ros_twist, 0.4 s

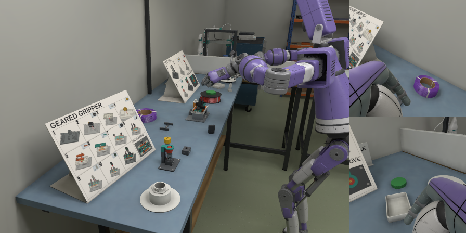R 648 -233 105, 34 48 -81, 82 -58 0, 9, tips 15 29 125, 15 64 125, 7 43 74, -10 40 66. L 498 372 227, 66 -24 -71, -35 -94 0, 16, tips 14 -25 124, 15 -69 125, 6 -44 74, -10 -40 66. Base. Camera -275 1618 657, 57 -72 -39, -78 -62 0

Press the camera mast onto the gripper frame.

right_twist: {linear: {x: 0.018, y: 0.027, z: -0.077}, angular: {x: 0.00, y: 0.00, z: 0.00}}
right_gripper: {position: 0.009}
right_thumb: {thumb_x: 0.000, thumb_y: 0.000, thumb_z: 0.000}
right_index: {index_x: 0.000, index_y: 0.000, index_z: 0.000}
right_middle: {middle_x: 0.000, middle_y: 0.000, middle_z: 0.000}
right_ring: {ring_x: 0.000, ring_y: 0.000, ring_z: 0.000}
left_twist: {linear: {x: 0.000, y: 0.000, z: 0.000}, angular: {x: 0.00, y: 0.00, z: 0.00}}
left_gripper: {position: 0.016}
left_thumb: {thumb_x: 0.000, thumb_y: 0.000, thumb_z: 0.000}
left_index: {index_x: 0.000, index_y: 0.000, index_z: 0.000}
left_middle: {middle_x: 0.000, middle_y: 0.000, middle_z: 0.000}
left_ring: {ring_x: 0.000, ring_y: 0.000, ring_z: 0.000}
cmd_vel: {linear: {x: 0.000, y: 0.000}, angular: {z: 0.000}}
